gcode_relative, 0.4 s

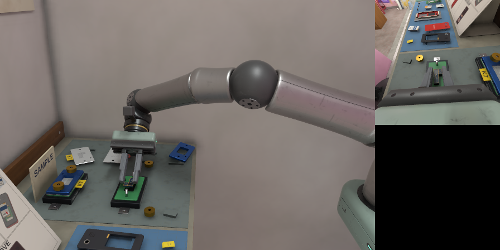R 681 -29 912, 0 78 -63, 100 0 0, 22. Base. Camera 523 627 1337, 2 -92 -38, -100 -4 4

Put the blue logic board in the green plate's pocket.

G91 G1 X-0.7 Y-0.8 Z-13.2 A-0.1 B0.0 C-0.6 S16.1
